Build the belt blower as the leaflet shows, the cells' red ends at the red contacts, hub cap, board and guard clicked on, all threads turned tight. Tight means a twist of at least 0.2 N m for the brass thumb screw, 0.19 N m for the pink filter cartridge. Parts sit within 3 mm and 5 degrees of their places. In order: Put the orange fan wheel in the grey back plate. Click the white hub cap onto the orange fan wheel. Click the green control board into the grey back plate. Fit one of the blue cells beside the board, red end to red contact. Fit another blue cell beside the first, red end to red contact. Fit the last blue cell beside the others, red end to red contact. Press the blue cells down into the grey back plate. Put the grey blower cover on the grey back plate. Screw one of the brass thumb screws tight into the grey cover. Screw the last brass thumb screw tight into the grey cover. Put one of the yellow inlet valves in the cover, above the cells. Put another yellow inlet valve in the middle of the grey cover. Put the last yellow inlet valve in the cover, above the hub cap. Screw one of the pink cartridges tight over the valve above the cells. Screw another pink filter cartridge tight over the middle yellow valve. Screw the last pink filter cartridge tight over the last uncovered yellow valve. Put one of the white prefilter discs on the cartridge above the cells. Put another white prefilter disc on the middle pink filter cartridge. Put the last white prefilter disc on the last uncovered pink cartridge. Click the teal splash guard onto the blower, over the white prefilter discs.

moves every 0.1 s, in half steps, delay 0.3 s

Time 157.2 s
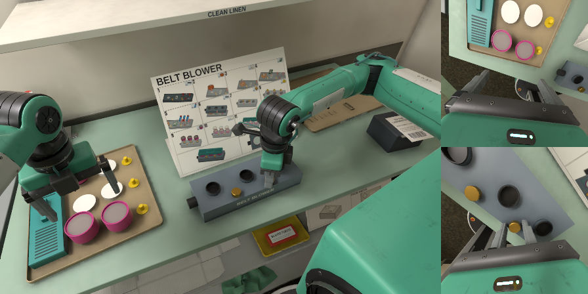C544 R527641360500600500512500599033e601595415 L427611323500600500585500553110e415568232

R503498501498384501500
R502498499499384503500
R502498499501386502500
R502498499500386500500
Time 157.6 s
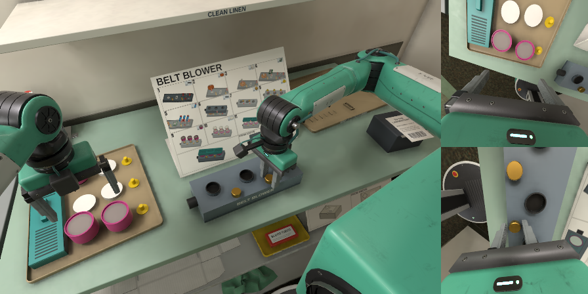C544 R528641360500600500435500576033e601593415 L427611323500600500585500553110e415568232

R502500499500386500500e496486500
R503500501498384501500
R504498500499386503500
R504498498498384501500
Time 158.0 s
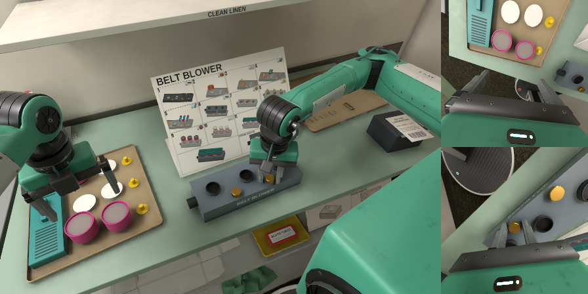C544 R527641360500600500400500503033e601591416 L427611323500600500585500553110e415568232

R502498499500386500500
R502498499500386500500
R502498499499386503500
R504498498499386503500
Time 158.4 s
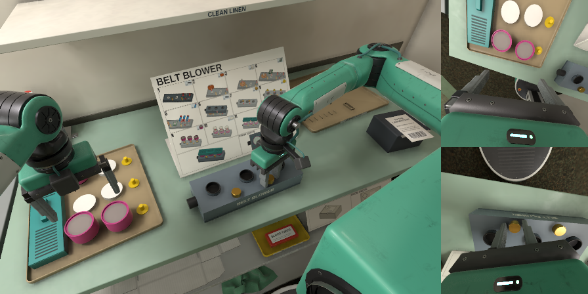C544 R527641360500600500431500428033e601589416 L427611323500600500585500553110e415568232

R504500500501386502500e500490500
R503500501500392500500
R500498500500430500500
R502498499500472500500
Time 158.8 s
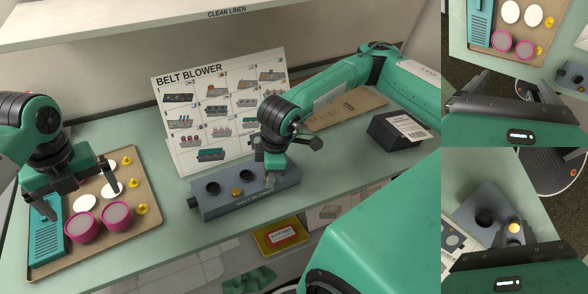C544 R528641360500600500506500400033e601588416 L427611323500600500585500553110e415568232

hold
hold
R502500499500548500466
R502500499500594500500
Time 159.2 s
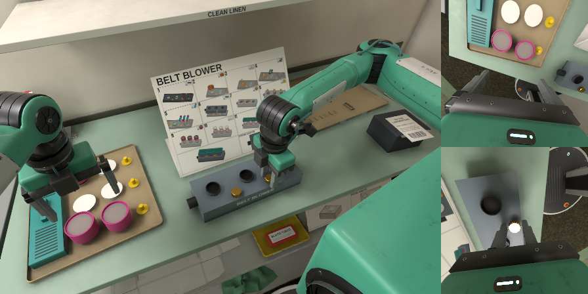C544 R527641360500600500546500411033e601586416 L427611323500600500585500553110e415568232

R502498499500614500500
R504498498502614499500
R504498498502616499500
R504498498500614500500e503502501
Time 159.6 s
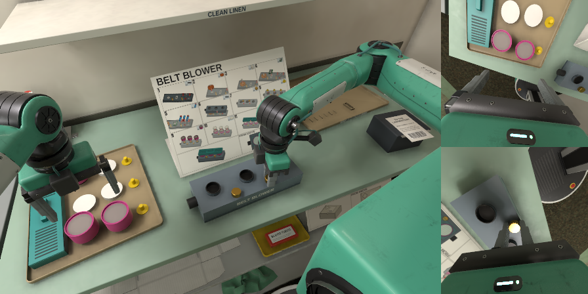C544 R527641360500600500515500401023e601587416 L427611323500600500585500553110e415568232

R502498499500616500500
R502498499501616497500
R502498499502614499500
R502498499500614500500
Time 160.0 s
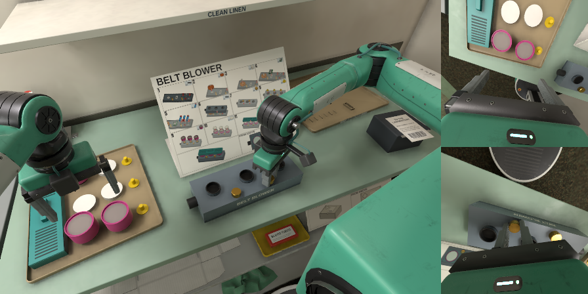C544 R527641360500600500429499429023e601589416 L427611323500600500585500553110e415568232

R503498501500614500500
R502498499502616499500
R502498499501616497500
R502498499499616498500
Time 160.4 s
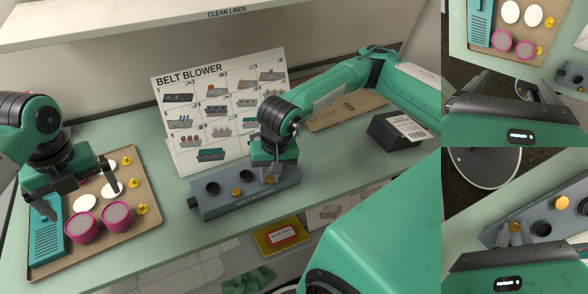C544 R527641360500600500400500504023e601590416 L427611323500600500585500553110e415569232

R503498501499616498500
R504498500499616498500
R504498498499616498500e496504497
R504498498499616498500
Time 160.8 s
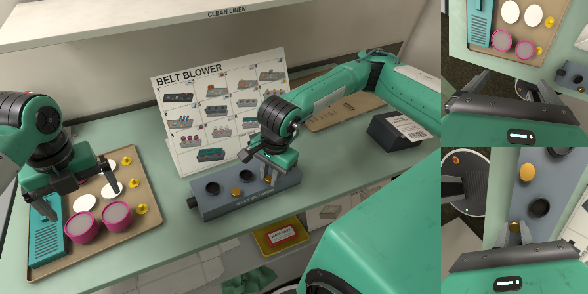C544 R527641360500600500428500570023e601593415 L427611323500600500585500553110e415569232

R504498498499616498500
R504498498499616498500
R504498498499616498500
R504498498499614498500
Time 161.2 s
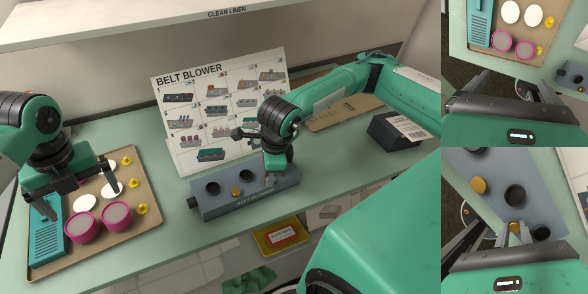C544 R527641360499600500514500599023e601594415 L427611323500600500585500553110e415568232

R502498499499616498500
R502498499499614498500
R502498499499614498500
R504498498501616497500e500506500
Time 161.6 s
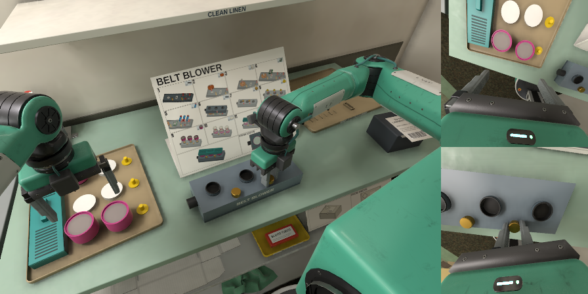C544 R527641360500600500576500564023e601597415 L427611323500600500585500553110e415568232

R504498498501616497500
R504498498501608497500
R504498498499568498500
R504498498499526498500
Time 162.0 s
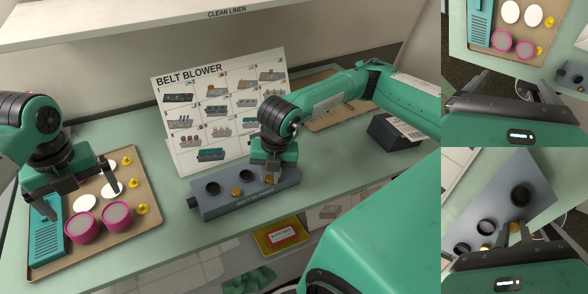C544 R527641360499600500597501476023e601599414 L427611323500600500585500553110e415568232

hold
hold
R504498500499454498511
R504498500499408498500
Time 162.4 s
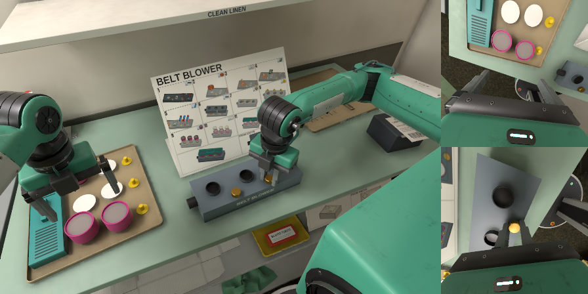C544 R527641360499600500580501440023e601601414 L427611323500600500585500553110e415568232

R502498499500388500500
R502498499500384500500
R502498499500384500500
R502498499498384501500
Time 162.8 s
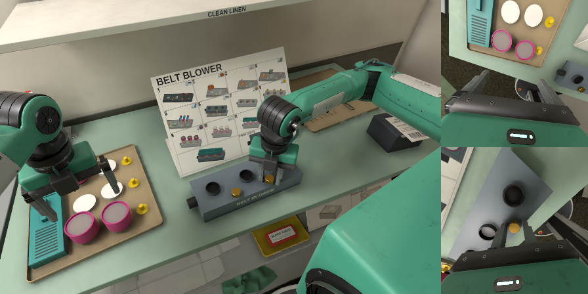C544 R528641360500600500597500477034e601600414 L427611323500600500585500553110e415568232

R502498499498386501500
R504498500499384503500
R504498498499386503500e501486502
R502498499501384502500
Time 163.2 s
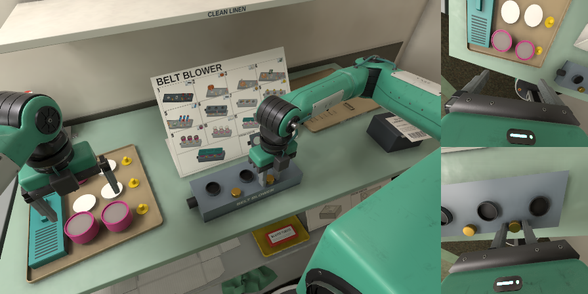C544 R527641360500600500582500557034e601597415 L427611323500600500585500553110e415568232

R502498499501386502500
R503498501498386501500
R503498501498384501500
R503498501498386501500
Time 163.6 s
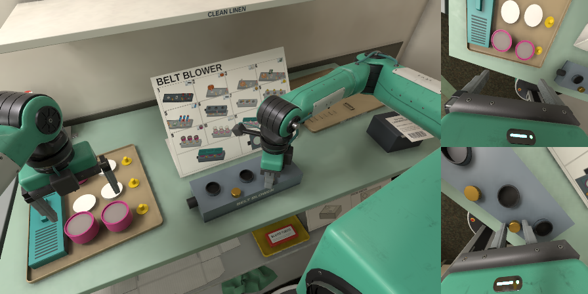C544 R527641360500600500513500599034e601594415 L427611323500600500585500553110e415568232

R504498498501384502500
R502498499501386502500
R502498499498384501500e498484501
R502500499498384501500
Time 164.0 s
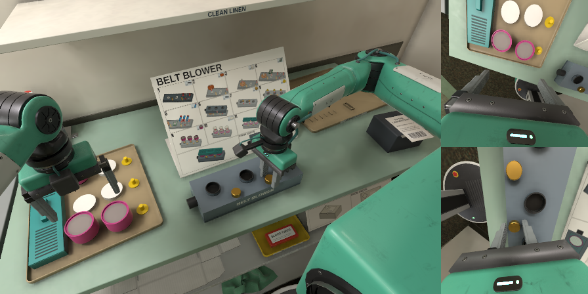C544 R527641360500600499436501577034e601593415 L427611323500600500585500553110e415568232

R503500501501386502500
R504498498501386502500
R502498499498384501500
R502498499498384501500
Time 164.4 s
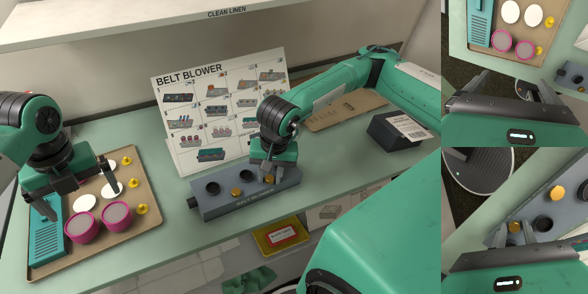C544 R527641360500600500400500504034e601590416 L427611323500600500585500553110e415568232

R503498501500386500500
R504498498500384500500
R504500498500386500500
R502500499499386503500
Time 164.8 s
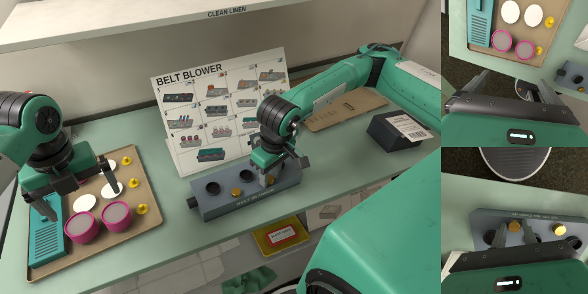C544 R527641360500600499423500436034e601589416 L427611323500600500585500553110e415568232

R502498499499384503500e500488500
R503498501500390500500
R502498499500432500500
R502500499500474500500
